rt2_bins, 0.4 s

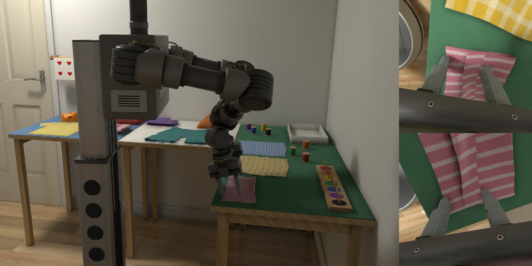R 385 -88 785, 25 -4 -97, 96 -14 26, 49. L 405 112 786, 26 -4 -96, 95 -14 26, 50. Base. Camera 315 -1356 1332, -3 97 -25, 100 4 1

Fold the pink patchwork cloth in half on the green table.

0 123 129 128 128 128 129 125 122 129 128 128 129 128 124 128 128 128
